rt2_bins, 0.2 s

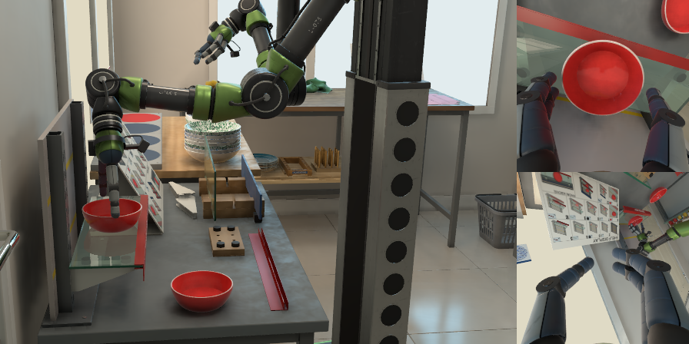R 275 -431 365, 64 55 -53, -46 83 31, 25, tips 0 -22 145, 12 21 146, -12 20 146. L 613 177 138, 0 0 -100, 0 100 0, 126, tips 0 74 146, 12 -72 146, -12 -72 147. Base. Camera 730 1550 591, -30 -91 -28, -95 30 2

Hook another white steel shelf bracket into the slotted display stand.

0 128 128 128 128 128 128 204 128 128 128 128 128 128 128 128 128 120 114 138 126 127 115 40 128 121 128 128 134 128 128 135 128 128 128 128
